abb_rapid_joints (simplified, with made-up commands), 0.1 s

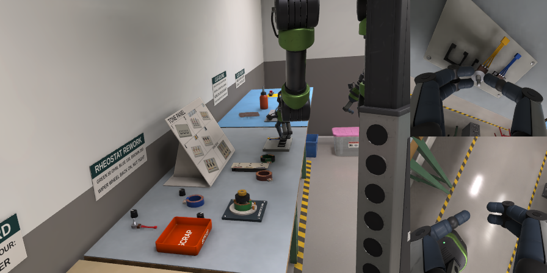R joints 63 -3 115 37 -106 56, 341 -558 110, 30 -39 -87, -46 -86 23, 27, tips 0 -23 130, 12 21 131, -12 21 131. L joints -48 23 70 -21 -54 -152, 509 -198 36, 6 1 -100, 90 -43 5, 14, tips 0 17 130, 12 -15 130, -12 -15 130. Torso joints 715. Base. Camera -637 1133 572, 77 -58 -28, -62 -78 -9
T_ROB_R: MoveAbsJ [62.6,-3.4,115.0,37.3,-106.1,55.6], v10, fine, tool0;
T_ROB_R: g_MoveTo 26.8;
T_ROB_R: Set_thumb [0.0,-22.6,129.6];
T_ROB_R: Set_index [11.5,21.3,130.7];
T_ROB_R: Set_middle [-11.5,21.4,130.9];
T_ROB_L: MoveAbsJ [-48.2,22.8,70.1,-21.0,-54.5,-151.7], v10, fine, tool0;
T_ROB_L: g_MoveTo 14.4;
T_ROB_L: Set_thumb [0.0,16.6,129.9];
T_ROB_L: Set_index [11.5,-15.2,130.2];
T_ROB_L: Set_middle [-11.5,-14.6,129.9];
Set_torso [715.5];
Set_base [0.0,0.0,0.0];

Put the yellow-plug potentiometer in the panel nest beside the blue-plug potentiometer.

T_ROB_R: MoveAbsJ [62.6,-3.5,115.1,37.3,-106.1,55.6], v10, fine, tool0;
T_ROB_R: g_MoveTo 26.9;
T_ROB_R: Set_thumb [0.0,-22.8,129.7];
T_ROB_R: Set_index [11.5,21.2,130.6];
T_ROB_R: Set_middle [-11.5,21.5,130.8];
T_ROB_L: MoveAbsJ [-48.9,23.8,66.4,-23.8,-53.8,-149.2], v150, fine, tool0;
T_ROB_L: g_MoveTo 0.2;
T_ROB_L: Set_thumb [0.0,12.9,128.4];
T_ROB_L: Set_index [11.5,-10.4,127.5];
T_ROB_L: Set_middle [-11.5,-10.7,127.4];
Set_base [0.1,-0.1,0.0];
